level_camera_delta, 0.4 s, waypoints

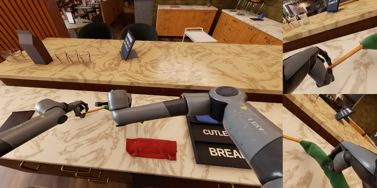R -98 510 388, 0 100 1, 6 -1 100, 0, tips 16 37 124, 24 51 125, 6 51 125, -13 55 120. L -347 593 407, 34 94 -3, 11 -7 -99, 2, tips 17 -33 107, 25 -57 109, 6 -45 63, -14 -42 56. Base. Head 6 46. Camera 646, 0 72 70, 100 0 0

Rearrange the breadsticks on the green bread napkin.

R500501500500500500500t503521492i499486494m500494497r500500500 L486502500501500503498t500497499i500503499m500500500r500500501 B499500500 E499500
